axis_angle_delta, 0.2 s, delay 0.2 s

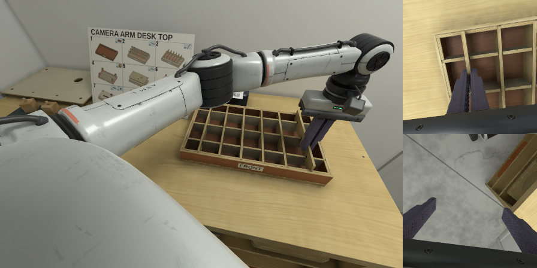R 335 -368 161, 0 0 -100, 53 85 0, 128. L 586 41 70, -2 -2 -100, -49 87 -1, 5. Base. Head 41 46. Camera 130 53 464, 52 46 -72, 66 -75 0

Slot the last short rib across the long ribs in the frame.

right position: 0.0 0.0 0.0
left position: 0.1 0.1 -0.7; rotation: 0.72 -0.48 -0.51 0.9; gripper: 0.0
base: 0.0 0.0 0.0
